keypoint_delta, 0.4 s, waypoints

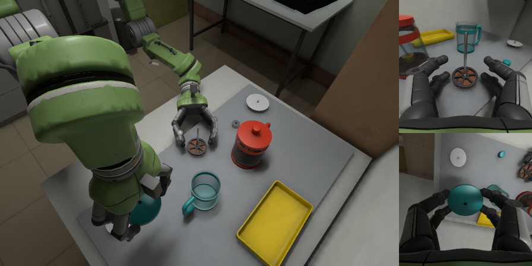R -86 386 132, 0 100 0, 49 0 87, 55, tips 18 -35 146, 18 35 146, -18 35 146, -18 -36 146. L 12 545 370, 14 24 -96, -99 0 -14, 66, tips 18 42 146, 18 -41 147, -18 -41 147, -18 41 147. Base. Camera 600, 3 81 59, 100 -4 0

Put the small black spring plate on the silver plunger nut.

R500500500507500514492500488t500507499i501488498m501489499r501513498 L500506494496500500505500502t500501500i500499500m500499500r500501500 B500500500
